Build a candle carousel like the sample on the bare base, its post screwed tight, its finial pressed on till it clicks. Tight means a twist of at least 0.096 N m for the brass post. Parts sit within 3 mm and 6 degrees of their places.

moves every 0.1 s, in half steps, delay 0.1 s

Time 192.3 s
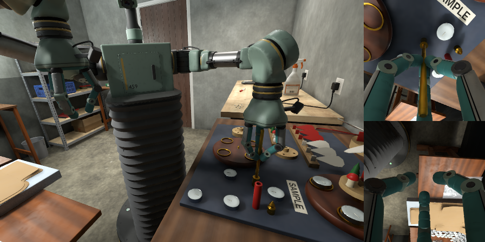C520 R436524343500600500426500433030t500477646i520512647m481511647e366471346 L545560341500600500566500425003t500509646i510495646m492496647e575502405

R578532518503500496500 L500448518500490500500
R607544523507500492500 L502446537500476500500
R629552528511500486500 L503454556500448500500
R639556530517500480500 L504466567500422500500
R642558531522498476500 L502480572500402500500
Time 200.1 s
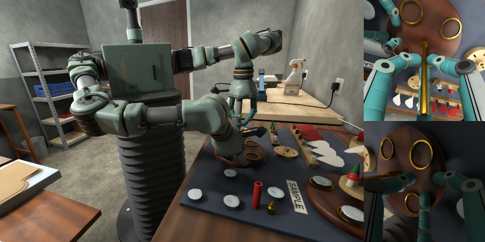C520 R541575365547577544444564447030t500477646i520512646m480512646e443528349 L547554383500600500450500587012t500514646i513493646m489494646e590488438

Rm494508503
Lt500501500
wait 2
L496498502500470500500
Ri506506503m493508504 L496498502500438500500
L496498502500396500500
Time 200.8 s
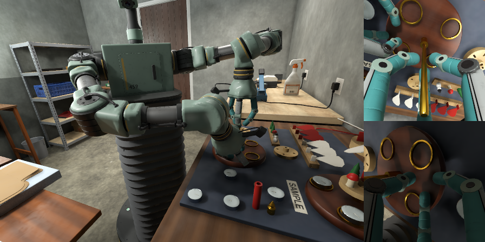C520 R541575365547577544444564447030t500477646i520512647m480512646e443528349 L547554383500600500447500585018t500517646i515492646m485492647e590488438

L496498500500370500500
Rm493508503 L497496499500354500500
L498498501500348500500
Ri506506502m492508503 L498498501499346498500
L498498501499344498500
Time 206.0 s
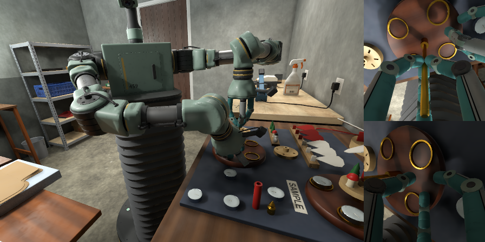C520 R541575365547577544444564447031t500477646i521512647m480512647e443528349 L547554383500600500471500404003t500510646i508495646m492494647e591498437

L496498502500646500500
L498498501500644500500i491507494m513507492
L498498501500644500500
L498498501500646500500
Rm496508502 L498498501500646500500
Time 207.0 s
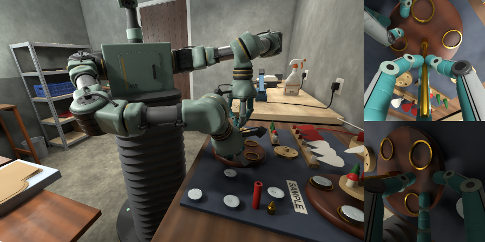C520 R541575365547577544444564447031t500477646i520512647m479512647e443528349 L547554383500600500428500569003t500510647i508495646m492495647e590490438

Ri502505501 L498498501500532500500t501493497i493506496m510505495
Rm498508502 Lt500498499i498502499m503502498
Lt500501500i501500500m499500500
Lt500502500i502499500m498499500
Lt500503500i503498500m498498500
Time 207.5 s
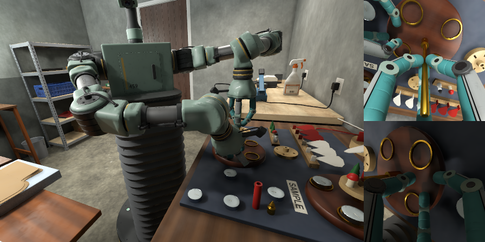C520 R541575365547577544444564447031t500477646i520512647m479512647e443528349 L547554383500600500450500587006t500511647i509495647m491494647e590489438

Lt500504500i504498500m497498500
Lt500505500i505497500m495497500
Lm496498500
hold
Rm498508502
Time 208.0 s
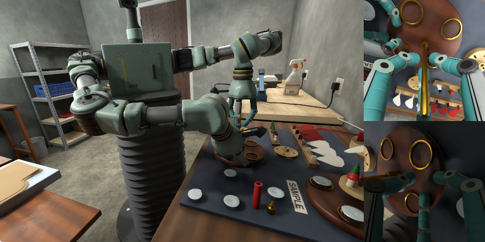C520 R541575365547577544444564447031t500477646i520512647m479512647e443528349 L547554383500600500450500587017t500517647i514492647m486491647e590489438

hold
Rm499508502
hold
Ri501505501
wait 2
L498498501500470500500
L496498502500438500500
Ri500505501 L496498502500396500500e502510499
L496498502500370500500
L498496501500354500500
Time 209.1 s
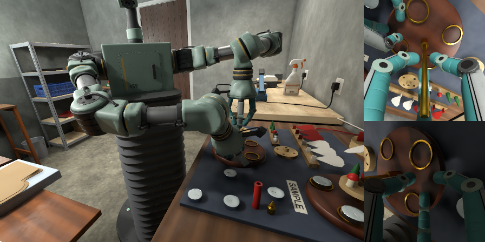C520 R541575365547577544444564447031t500477646i521512647m480512647e443528349 L546554383500600500428500569018t500517647i515491647m486491647e590490438

Rm499507502 L498496501500348500500
L499498503500344500500
L498498501500344500500
Rm500507502 L498498501500344500500
L498498501500344500500
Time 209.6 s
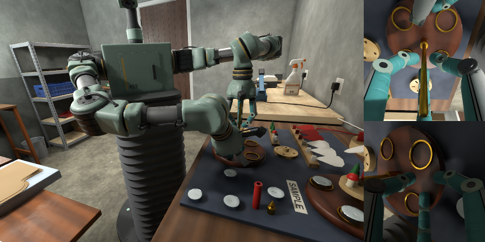C520 R541575365547577544444564447031t500477646i521512647m480512647e443528349 L546554383500600500405500470018t500517647i515491647m486491647e591494437

Ri499505501 L498498501500344500500
L498498501500344500500
L498498501500344500500
L498498501500344500500e501520497
L498498501500346500500
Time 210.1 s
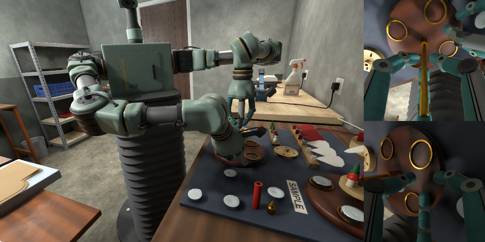C520 R541575365547577544444564447031t500477646i521512647m480512647e443528349 L546554383500600500484500401018t500517647i515491647m486491647e591499437

L498498501500346500500
L496498502500346500500
L496498502502344499500
Ri499505500 L498498501502344499500
L497498499500344500500
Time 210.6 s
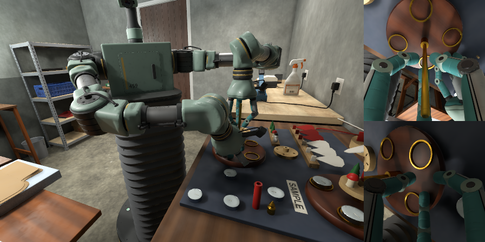C520 R541575365547577544444564447031t500477646i521512647m480511647e443528349 L546554383500600500581500442018t500517647i515491647m486491647e591504437

L497498499500344500500
L498498501500344500500
L498498501500344500500
L498498501500348500500t500499500i499501500m501501500
Rm499508501 L498498501500364500500t500495498i495503497m505504497
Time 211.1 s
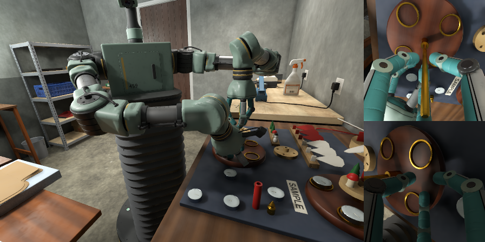C520 R541575365547577544444564448030t500477646i520512646m480511647e443528349 L546554383500600500588500547018t500517647i515491647m486491647e590510436

Ri499504501 L498498501500388500500t500496500i497502500m503503500
L498498501500428500500t500495500i496502500m504503500
Lt500496501
L498496501500488500500t500495500i496502500m504502500
Ri501504501 Lt500495500i496502500m505503500
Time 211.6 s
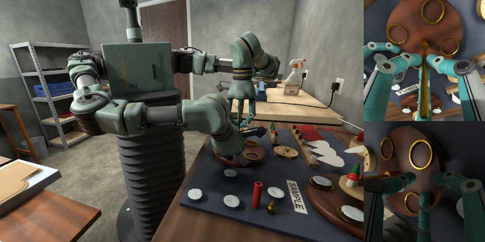C520 R541575365547577544444564448030t500477646i519512646m480512646e443528349 L546554383500600500535500594008t500512647i511494646m490494647e589515435

Lt500500499i496502500m500500499
Lt500497498i498502498m504502497
Ri501504502m500508502 Lt500493496i494504496m508504495
L498498501500504500500i493504495m510506495
L498498501500524500500t500493497
Ri502504501 L498498501500552500500m508505496
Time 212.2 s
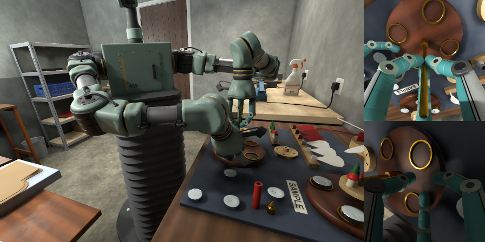C520 R541575365547577544444564448030t500477646i519512647m480512647e443528349 L546554383499600500535500594004t500509647i508495646m491495647e589515435

Ri502504501 L498498501499590498500
L498498501499618498500
L497498499500636500500
Ri502504501 L497498499500642500500
L497498499500644500500i495506497m510503495
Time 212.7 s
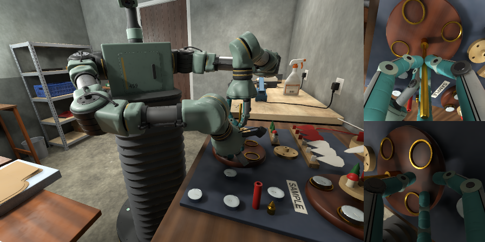C520 R541575365547577544444564448030t500477646i520512647m480511647e443528349 L547554383500600500587500549004t500509647i507494646m490496647e590511436

L498498501500644500500t500492496i494506496m511503494
L496498502500646500500i493507495m512503494
L496498502500646500500t500491495i492508494m513504493
Rm498508501 L496498502500646500500
L496498502500644500500
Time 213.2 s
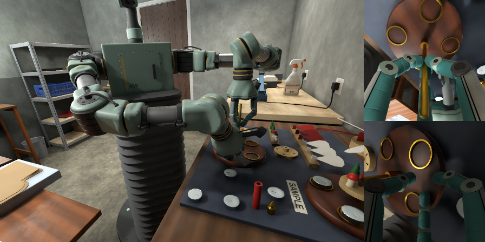C520 R541575365547577544444564448030t500477646i520512646m481511647e443528349 L547554383500600500586500450003t500509647i508495646m491496646e591505437

L496496502500644500500
Ri503504502 L496496502500644500500
L498496501500646500500
L498498501500646500500
Rm498508502 L498498501500644500500
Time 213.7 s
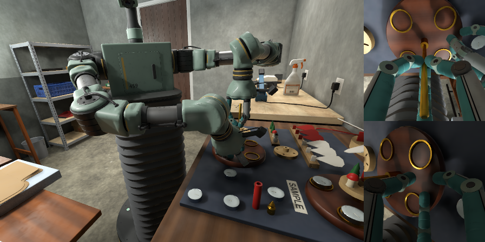C520 R541576365547577544444564448030t500477646i520511646m480512646e443528349 L546554383500600500501500400003t500509646i508495646m491496646e591500437

L498498501500644500500
L498498501500644500500
L498498501500646500500i492508494m513503494
L498496501500646500500
L498496501500646500500
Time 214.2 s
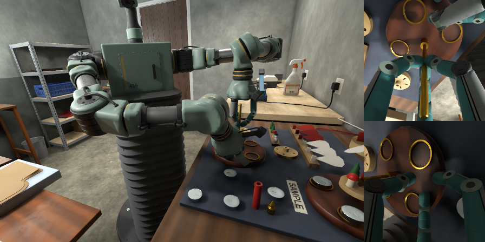C520 R541576365547577544444564448030t500477646i520511646m480512646e443528349 L546555383500600500415500448003t500509646i508495646m491496646e591495437

Rm498508503 L498498501500644500500
L498498501500644500500
L498498501500644500500
Ri503505502 L498498501500642500500
Rm497509502 L498498501500626500500
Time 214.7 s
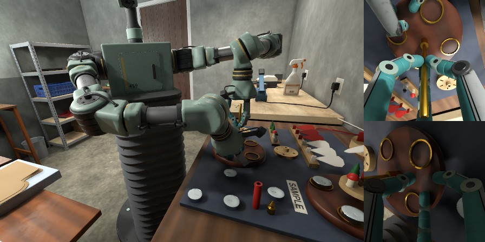C520 R541575365547577544444564448029t500477646i520511647m481511647e443528349 L546555383500600500411500546003t500509646i508495646m491495647e591492437

Rm496509502 L498498501500600500500
L498496501500564500500t500492496i493508495m511503494
Lt500495498i496505497m507501497
Lt500498499i499502499m502501499
Lt500501500i500499500m499500500
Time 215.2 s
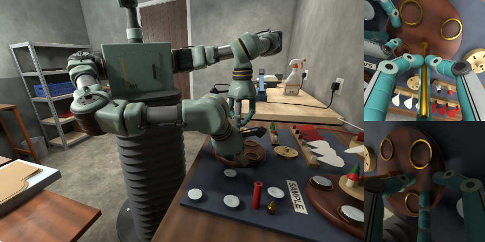C520 R541575365547577544444564448030t500477646i520511647m481511646e443528349 L546555383500600500449500586004t500510647i509495646m491495647e590489437

Lt500502500i501499500m498499500
Ri504505502 Lt500503500i503498500m498498500
Rm496509502 L498498501t500504500i504498500m497498500
Lt500505500i504498500m496497500
hold
Rm495509503
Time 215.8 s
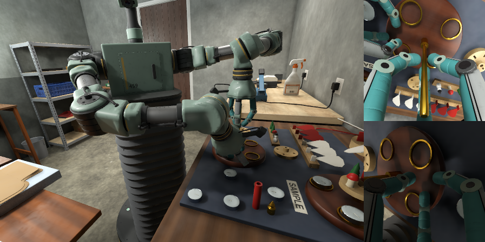C520 R541575365547577544444564448030t500477646i520511647m481512646e443528349 L546554383500600500450500586014t500515647i513492646m487492647e590489437

hold
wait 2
L498498501500470500500e500498500
L498498501500438500500
Rm494509503 L498498501500398500500
L498496501500370500500
